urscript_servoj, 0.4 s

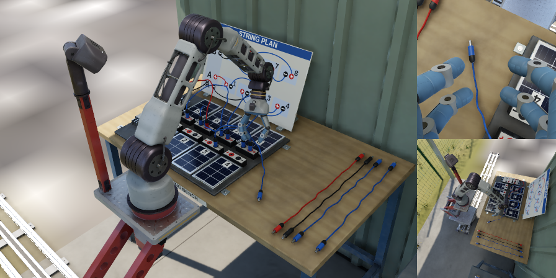R joints 0 34 102 -13 69 -110, 679 -56 232, -42 -22 -88, -46 89 0, 43, tips 18 -29 147, 18 30 147, -18 23 146, -18 -23 146. Torso joints 513. Camera -415 -1007 1267, 55 60 -58, 71 -70 -6
servoj([0.0041, 0.6002, 1.7859, -0.2345, 1.2040, -1.9213])
rq_move(167)
set_thumb([0.018, -0.029, 0.147])
set_index([0.018, 0.030, 0.147])
set_middle([-0.018, 0.023, 0.146])
set_ring([-0.018, -0.023, 0.146])
set_torso([0.513])

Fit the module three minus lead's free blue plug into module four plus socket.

servoj([0.0001, 0.6212, 1.7595, -0.2641, 1.2401, -1.9214])
rq_move(168)
